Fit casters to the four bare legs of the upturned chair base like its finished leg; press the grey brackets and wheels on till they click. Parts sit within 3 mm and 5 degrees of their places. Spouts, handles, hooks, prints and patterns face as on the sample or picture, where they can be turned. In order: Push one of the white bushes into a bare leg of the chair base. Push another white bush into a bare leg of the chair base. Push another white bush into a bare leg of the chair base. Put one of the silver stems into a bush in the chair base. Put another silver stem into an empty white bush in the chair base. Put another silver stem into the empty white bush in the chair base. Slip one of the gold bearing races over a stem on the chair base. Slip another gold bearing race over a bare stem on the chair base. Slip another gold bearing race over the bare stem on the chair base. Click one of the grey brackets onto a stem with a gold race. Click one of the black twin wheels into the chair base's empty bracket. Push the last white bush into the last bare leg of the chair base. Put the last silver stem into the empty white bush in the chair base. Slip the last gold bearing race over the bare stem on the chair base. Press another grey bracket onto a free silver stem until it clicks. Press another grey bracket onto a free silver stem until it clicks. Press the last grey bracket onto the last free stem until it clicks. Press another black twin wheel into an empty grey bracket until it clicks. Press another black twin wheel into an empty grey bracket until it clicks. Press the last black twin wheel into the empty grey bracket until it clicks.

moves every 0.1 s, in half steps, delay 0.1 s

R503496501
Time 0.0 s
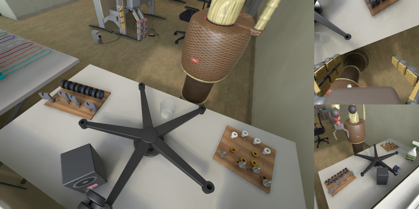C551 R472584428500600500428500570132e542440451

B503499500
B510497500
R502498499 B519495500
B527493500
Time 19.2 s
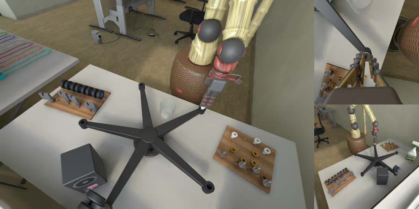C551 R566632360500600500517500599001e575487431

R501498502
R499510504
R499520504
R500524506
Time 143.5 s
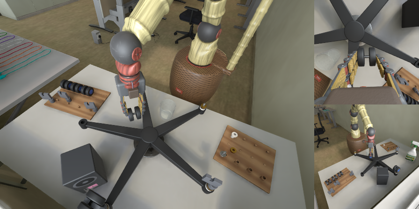C551 R486619332499600501408500460049e542501407

R593462414499472498500
R594464416499472498500
R593464414499470498500
R594464416497470499500
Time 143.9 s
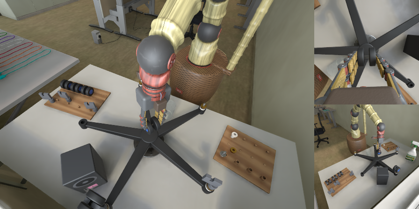C551 R506612314500600501419500442049e549502400

R594464416497472499500
R597468417499472498500
R596468415500470500500
R595470413498470501500
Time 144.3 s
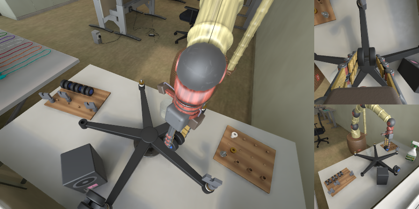C551 R528605294499600501434500425049e557505391

R593470414497470499500
R593472418499472498500
R585480425499474498500
R575492435497476499500
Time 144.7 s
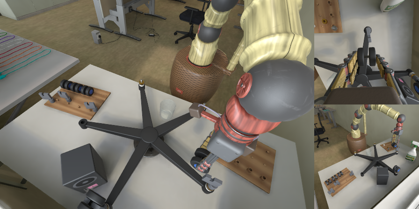C551 R544601278499600501448501414049e564512380

R554504452497482499500
R537512471497488499500
R518516490
R506514498
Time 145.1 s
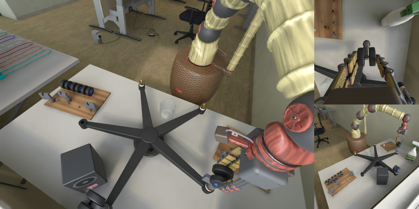C551 R553604270500600500457500410049e567517374

R499506504
hold
hold
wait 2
R497496505
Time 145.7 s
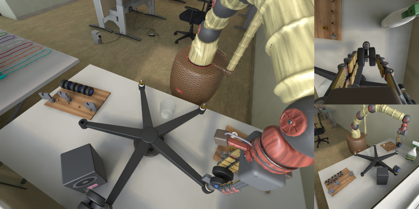C551 R553605270500600500457500410049e567518374

R496496508
hold
hold
hold
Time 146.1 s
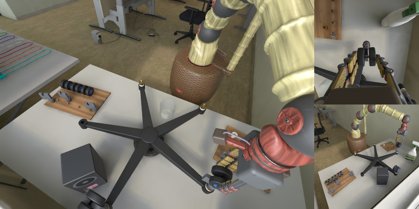C551 R552605271500600500457500410049e567517374

R494504508500498500500
R489514512
R489522512
R492520509
R497518505
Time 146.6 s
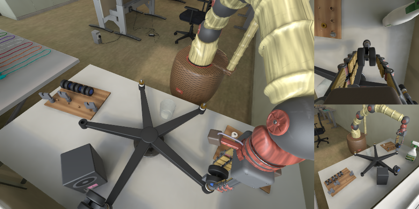C551 R551609272500600500457500410049e566518375

R499516504
R501514504
R499514504
R499512504
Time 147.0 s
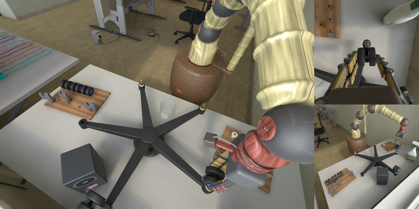C551 R550613272500600500457500410049e566519374

R501514504
R501512504
R501512504
R502512506
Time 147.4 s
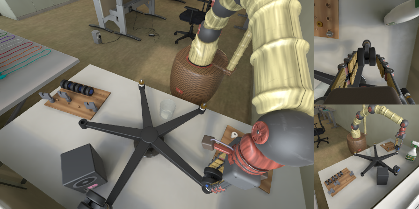C551 R550617272500600500457500410049e566520373

R502512506
R501520508
R501526510
R501532510
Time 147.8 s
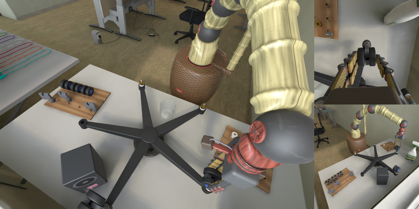C551 R550617273500600499457499410049e565519374

R502538512
R503542514
R503540514
hold
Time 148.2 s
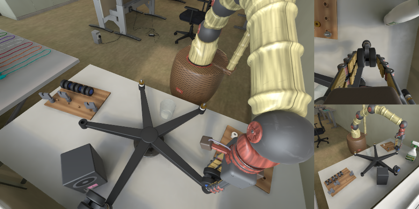C551 R550619273499600498457498410050e566520374

hold
hold
hold
R501512508504498499510
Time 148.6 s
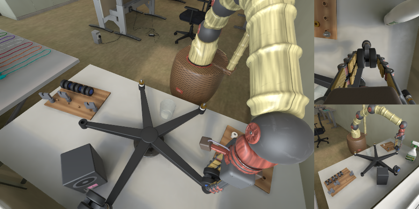C551 R550620273500600498457498410050e565520373

R499500504504498499509
R499498504
hold
R499494504
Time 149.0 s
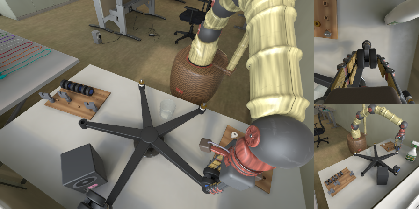C551 R550620272500600500458500409058e565521373

hold
R499494504
hold
hold
hold
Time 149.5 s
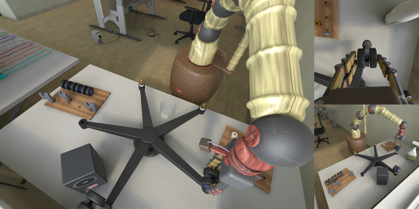C551 R550620273500600500458500409059e565520373

hold
R501482504
R501464504
R501440502
R499426503
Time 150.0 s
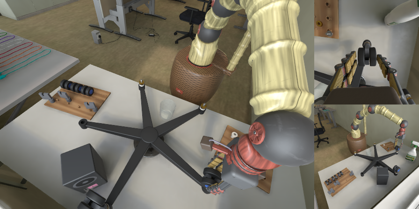C551 R550612273500600500458500409059e565519374

R499432503
R499452504
R501476504
hold
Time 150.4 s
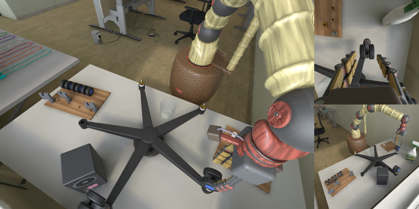C551 R550604273500600500458500409059e566516376

hold
R499498503
hold
R499496504 B501497500
B505487500
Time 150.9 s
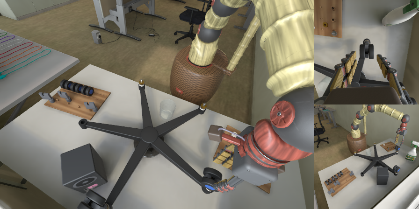C551 R550604272500600500458500409059e565516376

B509472500
B514458500
B518448500
B520442499
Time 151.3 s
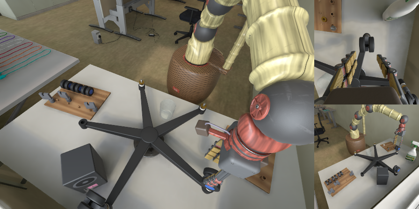C551 R535604280500600500458500409059e551516383

B520440499
B519443500
B517451500
B513462500
